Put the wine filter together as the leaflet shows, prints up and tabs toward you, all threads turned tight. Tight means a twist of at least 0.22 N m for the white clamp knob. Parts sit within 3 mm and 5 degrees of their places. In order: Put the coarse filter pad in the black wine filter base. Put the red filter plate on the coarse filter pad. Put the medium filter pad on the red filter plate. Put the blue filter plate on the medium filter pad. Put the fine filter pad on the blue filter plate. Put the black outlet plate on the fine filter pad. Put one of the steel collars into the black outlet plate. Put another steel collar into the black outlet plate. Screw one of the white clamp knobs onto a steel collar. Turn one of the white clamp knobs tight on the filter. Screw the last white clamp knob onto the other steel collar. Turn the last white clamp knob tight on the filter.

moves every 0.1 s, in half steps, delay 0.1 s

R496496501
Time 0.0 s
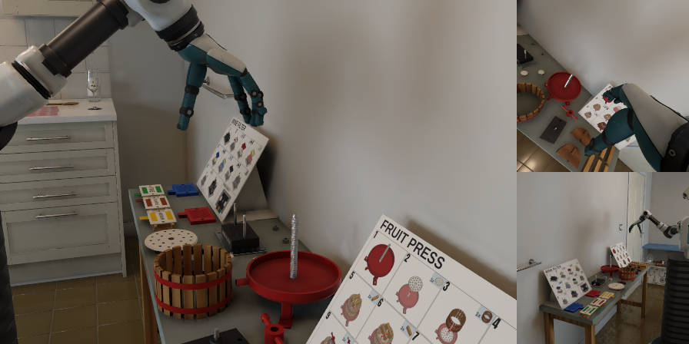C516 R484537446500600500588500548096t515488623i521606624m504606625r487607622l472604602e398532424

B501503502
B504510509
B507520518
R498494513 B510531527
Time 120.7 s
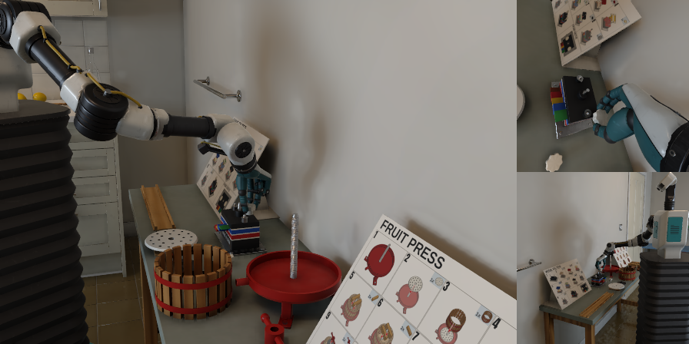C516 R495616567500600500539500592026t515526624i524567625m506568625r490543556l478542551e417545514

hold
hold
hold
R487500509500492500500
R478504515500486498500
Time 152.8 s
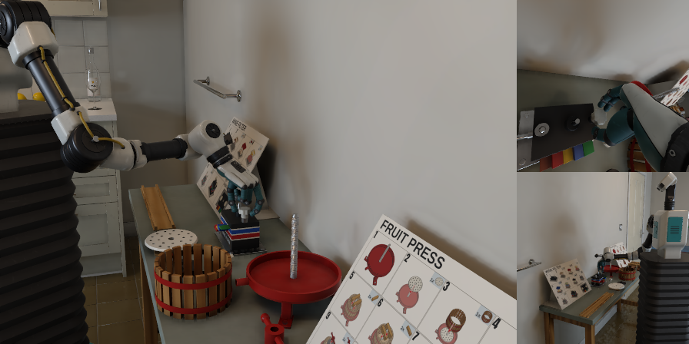C516 R492620570500600499597500475040t515519624i524574626m506574625r490539564l478539558e400569531

R500496502502402500500r500501501l501500501
R500496502502412500500r500501501
R502496500502422500500
R502496500502430502500
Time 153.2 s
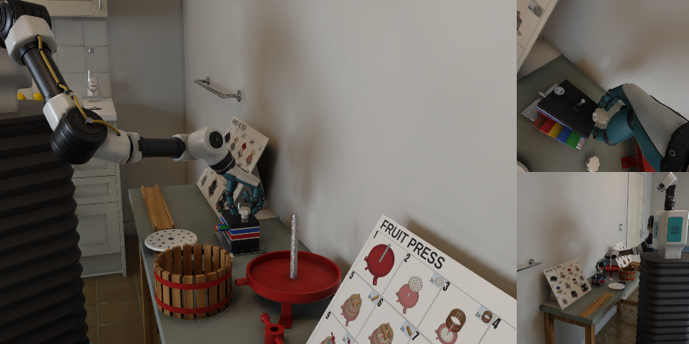C516 R492620570500600499590500544040t515519624i524574626m506574625r490540565l479539559e404557515

R502496500502434502500
R502494500502434502500
R502494500500434500500
R502494500500434500500
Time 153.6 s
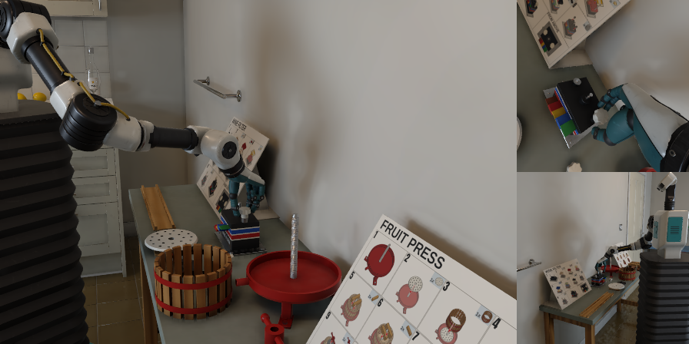C516 R492620569500600500554500584040t515519624i524574626m506574625r490540566l479539559e413548514

R500496502500430502500
R500496502500424502500
R498496502500416500500
R496494503500434500500
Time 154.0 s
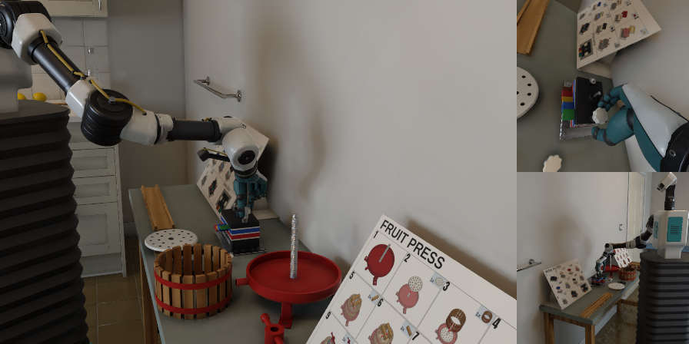C516 R493620569500600500514500599040t515519624i524574626m506574625r490540566l479539559e419549522

R495494505500466500500
R496496501500490500500
R495496497
hold
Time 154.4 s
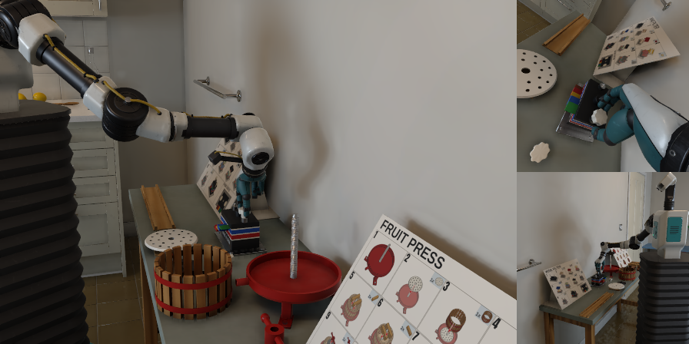C516 R493620570500600500484500599040t515519624i524574626m506574625r490540566l479539559e424549533

Rt500507500i500492500m500493500
R498496500498502500500t500512500i500487500m500488500
R498496500498506500500i500487500m500488500
R496496501500510500500t500507500i500497499m500498499
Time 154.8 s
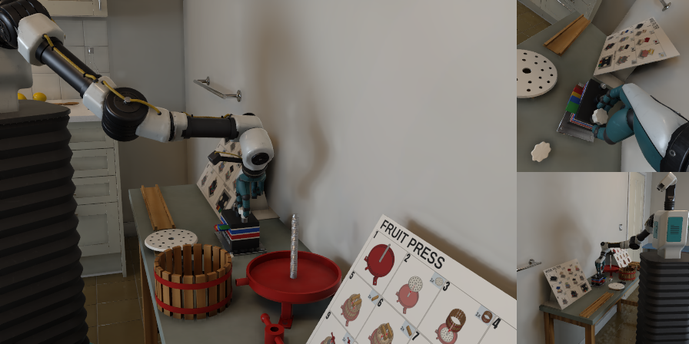C516 R493620570500600500485500599029t515525624i524569626m506569626r490540566l479539559e424549533

R497498496500516500500t501507498i499495498m500497498r500500499
R497498496500530500500t502514496i498493497m500494497r500500497l500500497
R498498498500544500500t503518494i498489497m500490496
R498498498500560498500r500500497
